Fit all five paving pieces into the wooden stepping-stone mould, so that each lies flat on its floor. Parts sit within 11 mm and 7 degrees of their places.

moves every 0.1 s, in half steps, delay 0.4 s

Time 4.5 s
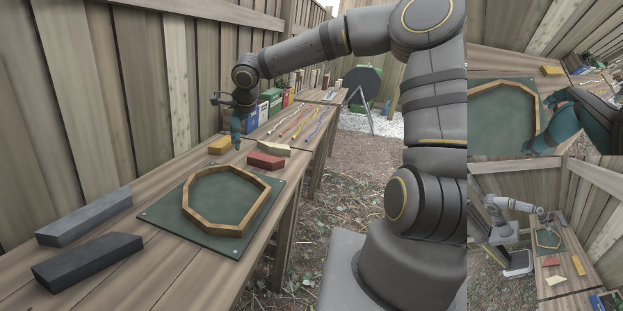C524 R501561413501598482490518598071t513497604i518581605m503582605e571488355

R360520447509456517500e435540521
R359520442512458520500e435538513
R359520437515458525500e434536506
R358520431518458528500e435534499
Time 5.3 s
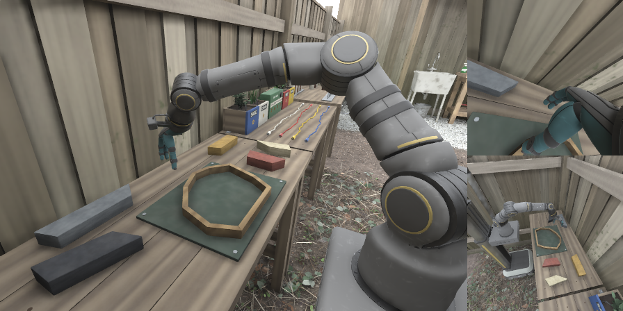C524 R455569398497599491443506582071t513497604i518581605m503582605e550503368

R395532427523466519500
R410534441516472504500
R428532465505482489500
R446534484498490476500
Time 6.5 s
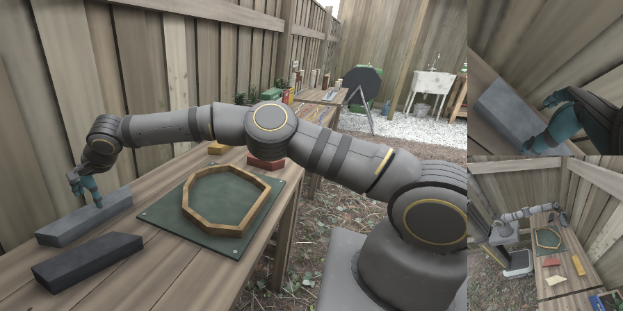C524 R413584376496600501414496552071t513497604i518581605m503582605e517531355

hold
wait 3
R501496501
hold
hold
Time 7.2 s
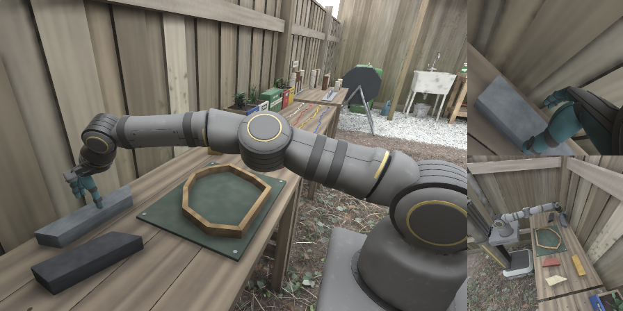C524 R413585376500600500415500552071t513497604i518581605m503582605e514535352

hold
R501502501
R504506501
R506516500
R508526500499498501500
R507532498
R506534500t500503500i500497500m500497500
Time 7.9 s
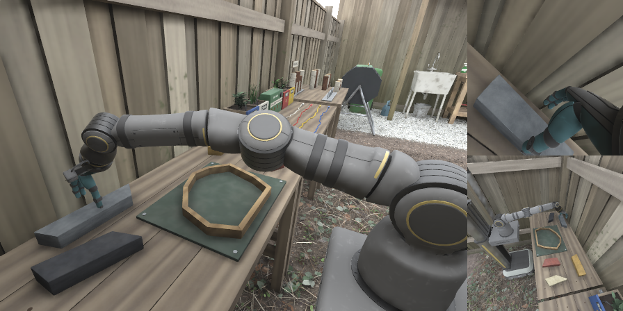C524 R413584376500600500415500552071t513497604i518581605m503582605e515534352

R503524500500500500500t500509500i500492500m500492500
R501516501t500512500i500488500m500488500
Rt500512500i500488500m500488500
Rt500511500i500489500m500488500
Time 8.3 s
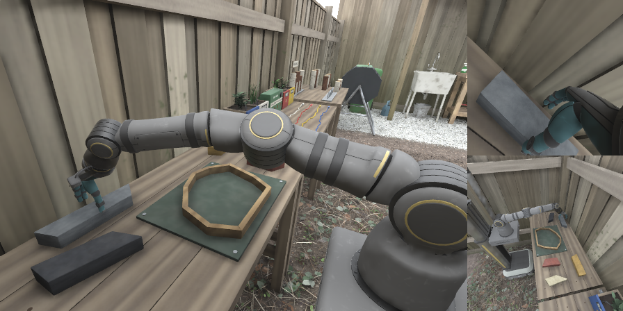C524 R414588376500600500414500551071t513497604i518581605m503582605e516534354

Rt500511500i500494500m500499500
Rt501524497i499487499m500495499
Rt502535493i499481497m500492498
Rm500491498
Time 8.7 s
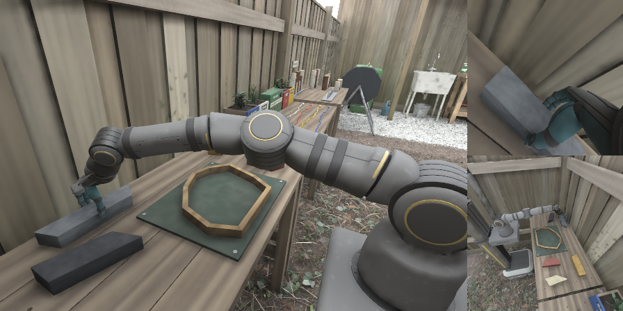C524 R414591376500600500414500551054t513506604i518572605m504572605e516535355

Rt503535492i500478496m500488498
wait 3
R500494500
R500484500
R503462500
R509436503
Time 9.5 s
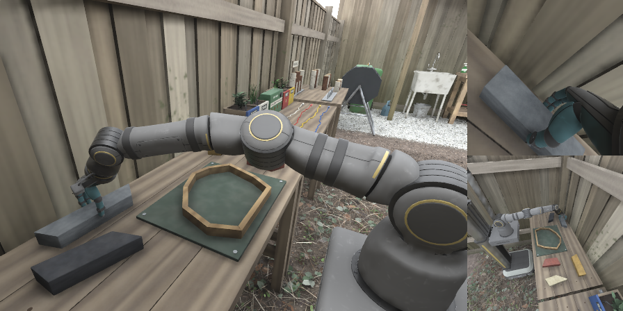C524 R414591376500600500414500551051t513508605i518571605m503571605e516535355

R526412505
R550400509e553424543
R585418512500498500500e585406562
R618442519e612396565
R646468521500496500500
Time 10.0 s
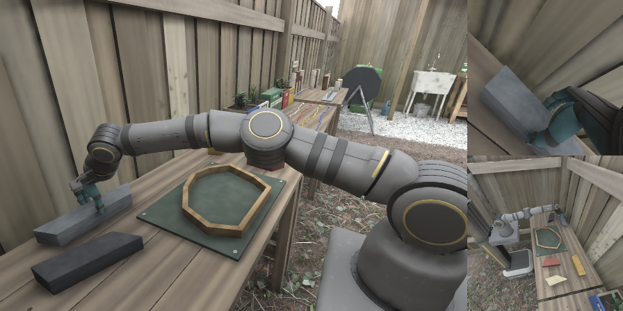C524 R414590376500600500414500551051t513507605i518571605m503571606e516533355

R662484522
R670494522499496499500
R672496520e640418501
R670496522499496499500e638430486
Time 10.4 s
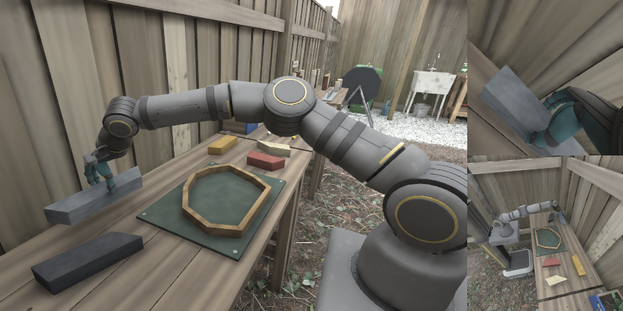C524 R425576378500600500414500551051t513508605i518571605m503571606e528519363

R670494522e637438473
R670494522499496499500e635448460
R667494522e635462457
R663496520e633484459
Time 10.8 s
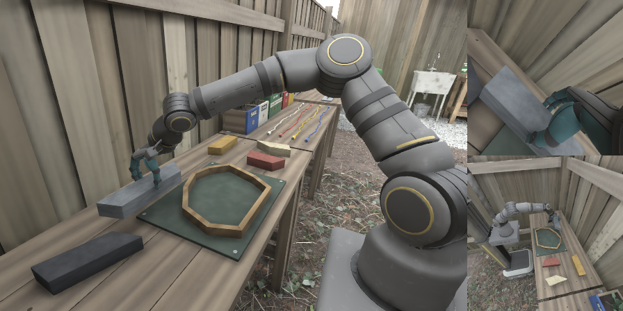C524 R452575382499600500413499549051t513507605i518571606m503571606e551502368

R655498521499498499500e635504466
R632504518500496500500e621518475
R605506515e601526481
R567506508e565522487
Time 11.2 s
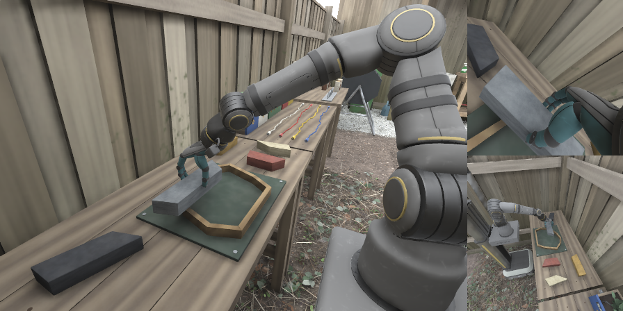C524 R480575385500600500412500547051t513507605i518571606m503571606e574493362

R538502506e538516492
R516500504e514510500
Re506506503
hold
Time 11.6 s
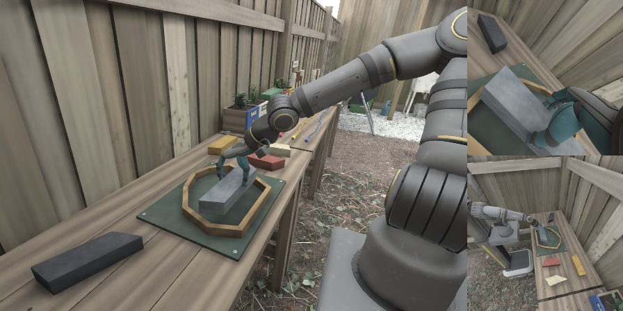C524 R504576388500600500411500546051t513507605i518571606m503571606e594493357

hold
hold
hold
hold
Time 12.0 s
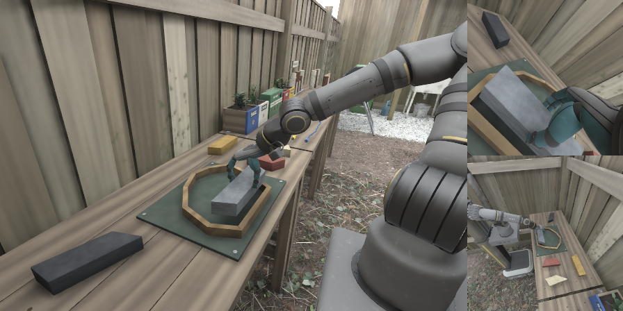C524 R509577389500600500411500546051t513507605i518571605m503571606e599495356

R499494499
hold
hold
hold
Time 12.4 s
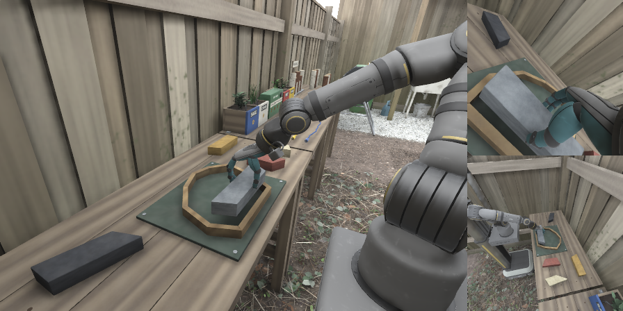C524 R509578389500600500411500546051t513507605i518571605m503571606e599495356

R499500499501500499500
R497508497
R497518497500500497500
R499526499
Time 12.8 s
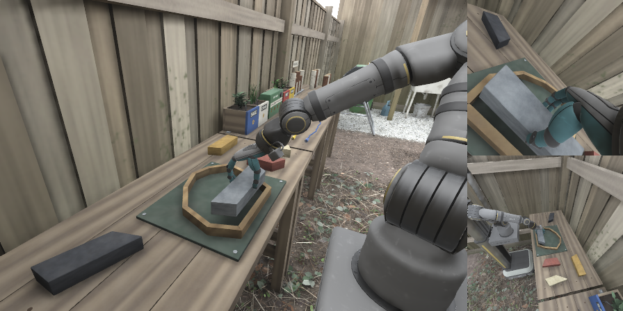C524 R509578389500600500411500546051t513507605i518571605m503571606e599495356

R503530497
R507530496
R507528493
R506524494e466486489
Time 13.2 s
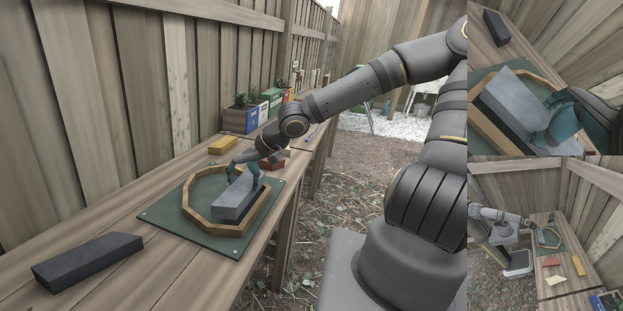C524 R508580389501600500411501546051t513507605i518571605m503571606e597494356

R503520497e466486489
R500514500e469488492
R500508500e474492495
R499504499e482494496
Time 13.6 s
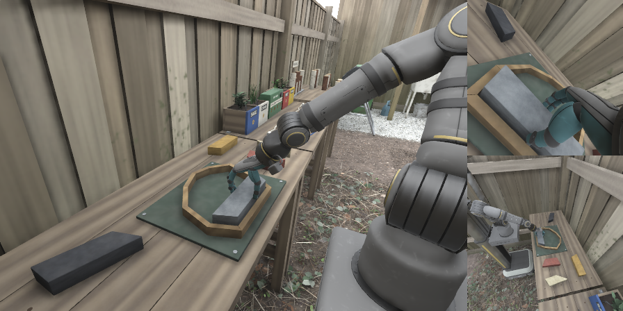C524 R509585388501600500411501546051t513507605i518571606m503571606e592491355

Re491500497
Re496502499
Re499502501
Re500504503
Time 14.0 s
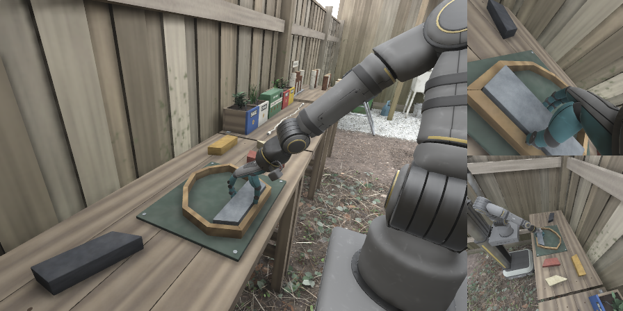C524 R510589388501600500411501546051t513507605i518571605m503571606e586489354

Re500504503
Re501504501
Re499502501
Re497502500
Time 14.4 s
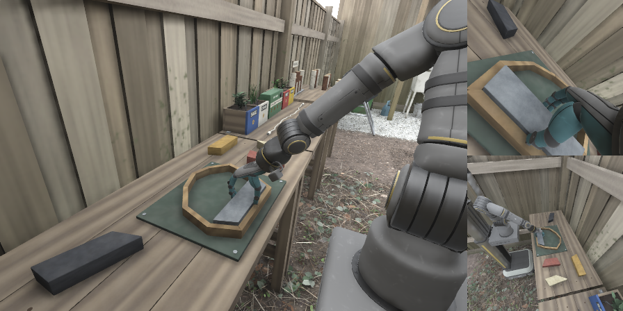C524 R510589388501600500411501546051t513507605i518570605m503571606e585488353

Re497502503
Rt501518498i499489499m500494499
Rt501500500i500499500m500499500
Rt500499500i500501500m500501500
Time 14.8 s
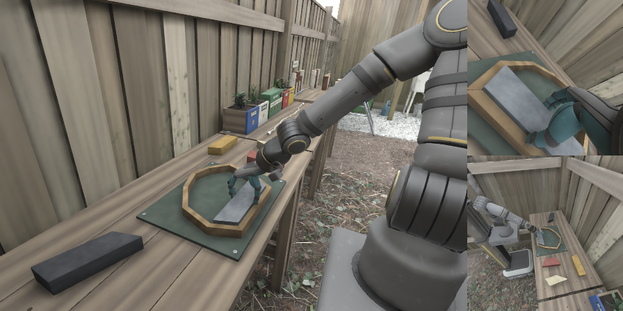C524 R510589388501600500411501546051t513507605i518570605m503571606e585488353

Rt500499500i500502500m500502500
Rt500499500i500502500m500503500
Rt500498500i500503500m500503500
Rt500493500i500506500m500506500
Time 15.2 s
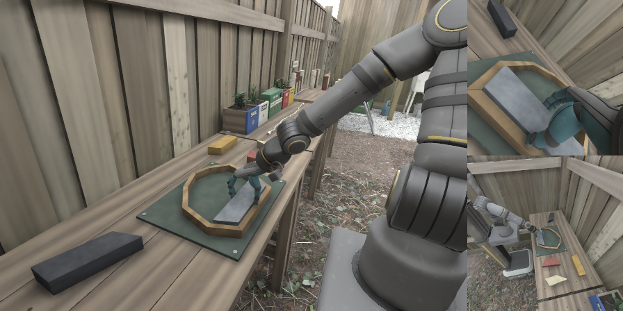C524 R510589388501600500411501546053t513506605i518571605m503571606e585488353

Rt500496500i500505500m500503500
Rt500500499i500501500m500500499
R500496500t500503500i500498500
R500490500t500503500
R500476503
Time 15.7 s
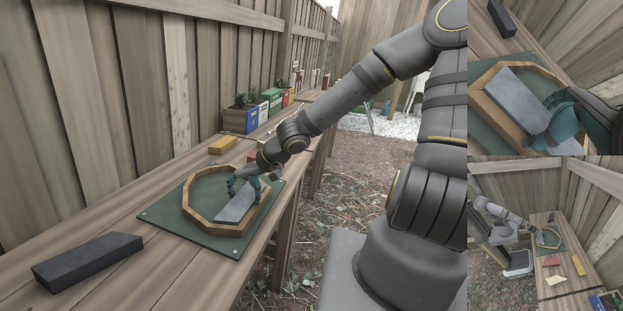C524 R509589388501600500411501546061t513502605i518575606m503576606e585488353

R500462503501500501500
R503450511503500503500
R505442518506500506500
R511440529510500510500
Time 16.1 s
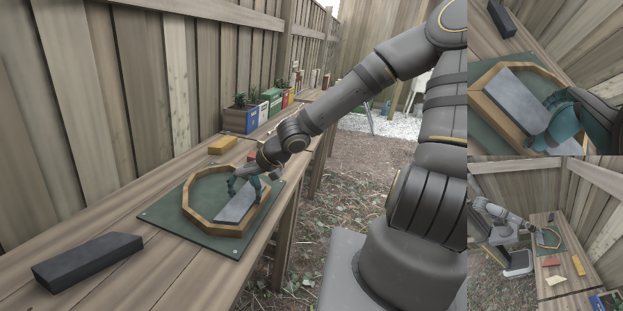C524 R510588388501600500411501546061t513502605i518576605m503575605e586489353

R512444537513500512500
R514458538514500511500
R512474537513500510500
R508488527509500508500
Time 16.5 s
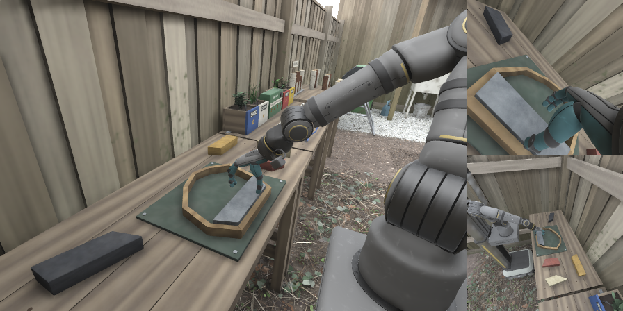C524 R510580390499600502411498546061t513503605i518576606m503575605e595492354

R505496518
hold
hold
hold
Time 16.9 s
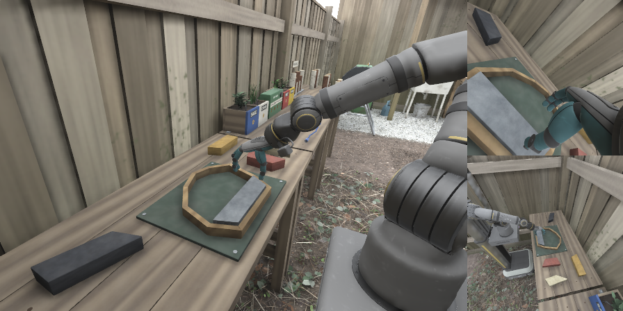C524 R512574395493599509411490545061t513503605i518576606m503575605e602494351

hold
B501497500
B506487500
B512474500
B518460500
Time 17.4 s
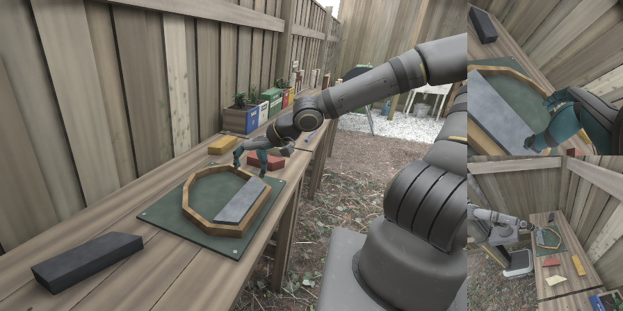C524 R513573397491599511412487545061t513503605i518576606m503575605e603495351

B522451499
B524445499
B524444499
B523447500
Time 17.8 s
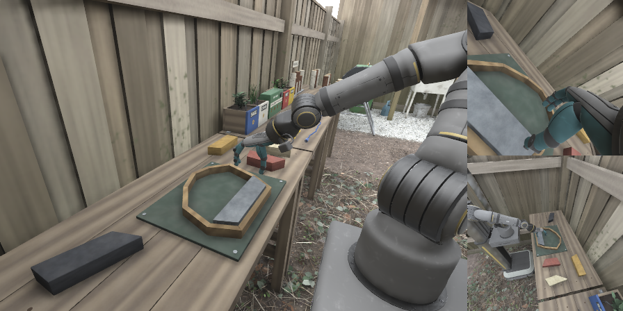C524 R513573405491599511412487545061t513503605i518576606m503575605e603494357

R500500500 B520455500
B516465500
B510478500
hold
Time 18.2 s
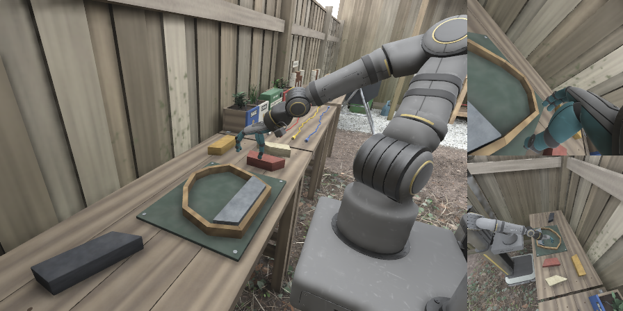C524 R515573430491599511412487545061t513503605i518576606m503575605e605494380

hold
hold
hold
hold
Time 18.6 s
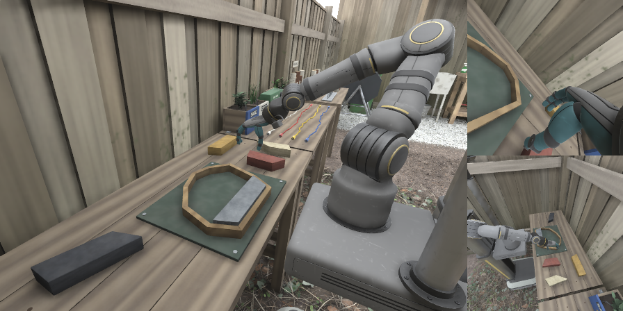C524 R515573444491599510412487545061t513503605i518576606m503575605e606495397

hold
hold
R499500504500502500500
R497500509499508501500
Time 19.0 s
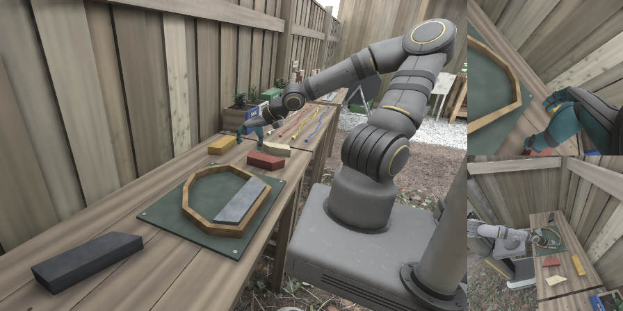C524 R515573443491599511412487545061t513503605i518576606m503575605e606494397

R492500523497522500500
R490500537493536499500t500497500i500503500m500504501
R487502554489552497500t500494500i500507500m500507501
R487500563487564499500t500494500
R492498567487572496500m500504500
R497494564490574496500e418486496
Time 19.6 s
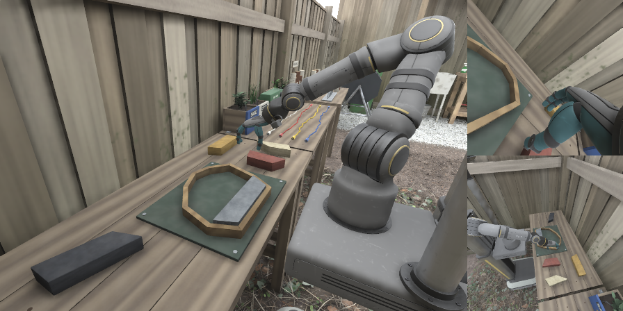C524 R515573444491599511413487547061t513503605i518576606m503575605e603492396

R507494554490576496500
R517496543491576495500
R525498529493576496500
R533498515497576497500
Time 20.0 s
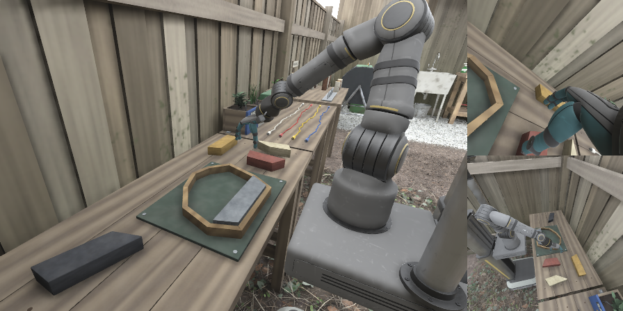C524 R513574454495600505435493575073t513497605i518582605m503582606e584484392

R542500502499576499500
R549502489501576499500
R555510477500576500500
R556518470500574500500e490500502
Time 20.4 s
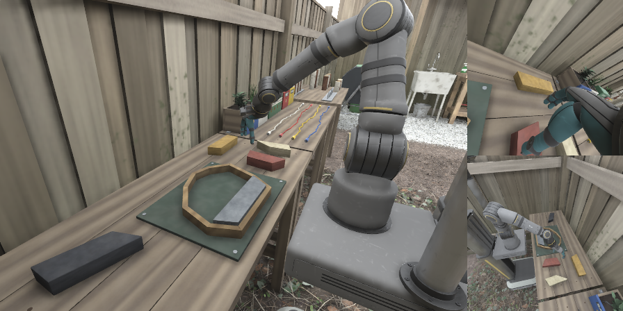C524 R515573461499600500472500596074t513496605i518583605m503583606e576485394

R550528470499566499500e495506517
R540536478499556499500
R524540490499540499500
R510540501500524500500
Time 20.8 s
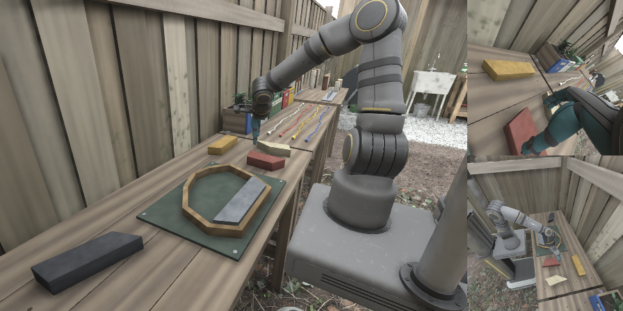C524 R522573461500600500511500599074t513496605i518583605m503583606e573484392

R499534510
R496528513501504499500
R495520511
R496512507
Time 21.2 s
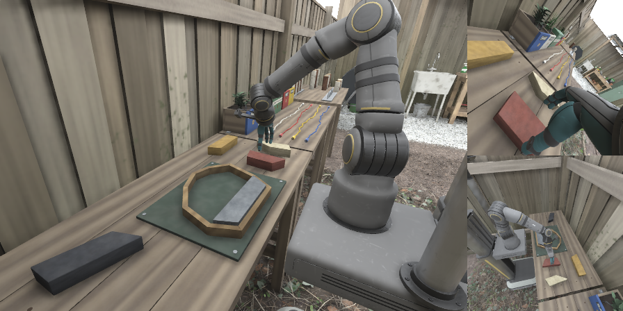C524 R530578457500600500546500589074t513496605i518583605m503583606e572485396

hold
hold
hold
hold
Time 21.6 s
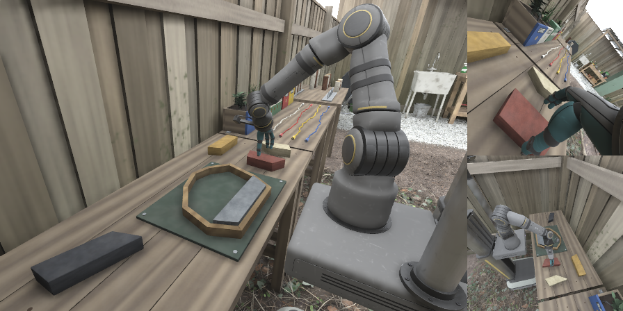C524 R531584458500600500553500585074t513496605i518583605m503583606e571488402

hold
R501502501
R501506501499500501500
R501516501
R500524500
R500532500
R499534501t500502500i500498500m500498500
R499526501t500508500i500492500m500492500
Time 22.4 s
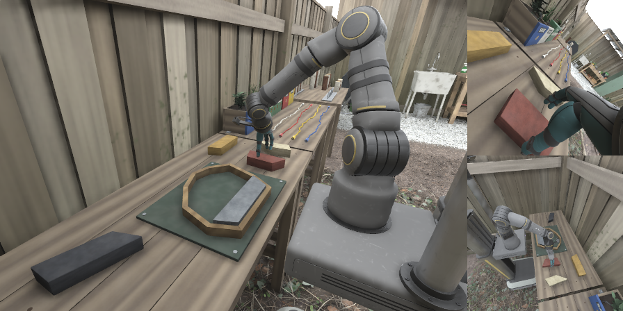C524 R530585458500600500553500585074t513496605i518583605m503583606e570489402

Rt500512500i500489500m500489500
Rt500511500i500489500m500489500
R500502500t500511500i500489500m500488500
Rt500505500i500498500m500499499
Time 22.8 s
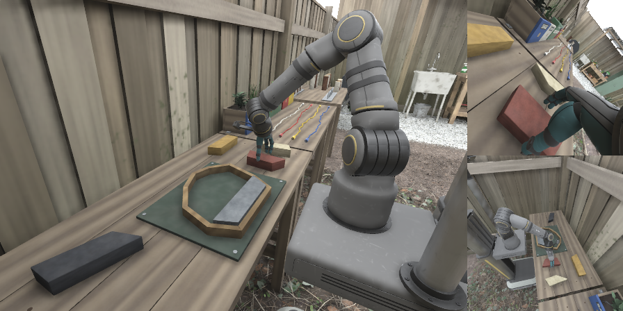C524 R530590458500600500553500585073t513496605i518582606m503582606e570491405

Rt501519499i500491500m500496499
Rt502532495i499483498m500492498
Rt502534494i499481498m500490498
Rt502534493i499478497m501488498
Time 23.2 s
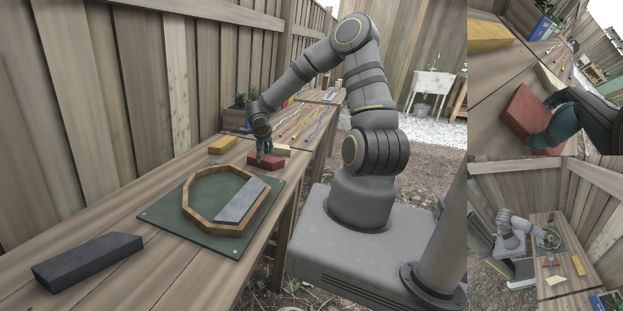C524 R530592459500600500553500585056t513504605i518572606m503572606e569492407

Rm501487498
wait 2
R500494500
R499484499
R497462500500498500500
R496436502500494500500e515476461
R492420500500486500500
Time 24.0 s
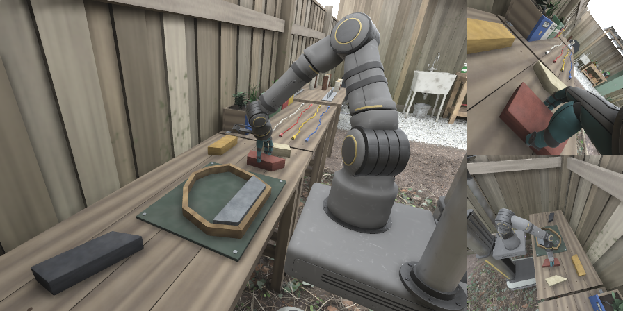C524 R530592459500600500553500585054t513507605i517573606m504573605e569492407

R487414499500474500500
R477430498500458500500
R467452497501444499500
R462474497501434499500
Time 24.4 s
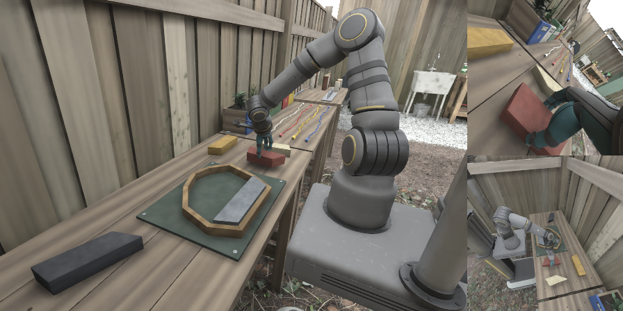C524 R530586458500600499551501586054t513507605i517573606m504573605e570490403

R457488495503432500500
R456494494501430501500
R457496493500430500500e513498493
R459496491500430500500
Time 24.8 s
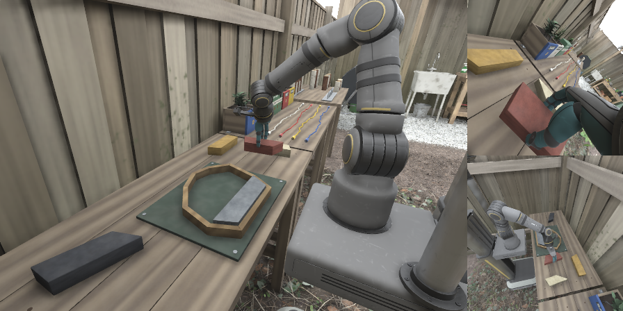C524 R526575458500600500529501596054t513506605i517573606m504573605e572484393

R460496490500430500500
R460496487500430500500
R463498484499430501500
R466498481499430501500e555520544
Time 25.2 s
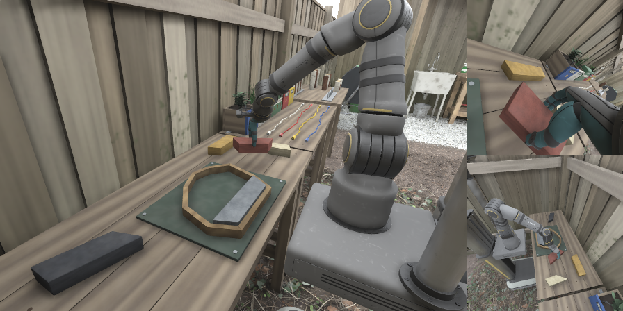C524 R519575457500600500489500599054t513506605i517573606m504573605e573483389

R468496481500430500500e572534560
R470494477501430501500e585550573
R472494474501430501500
R475494471500430503500
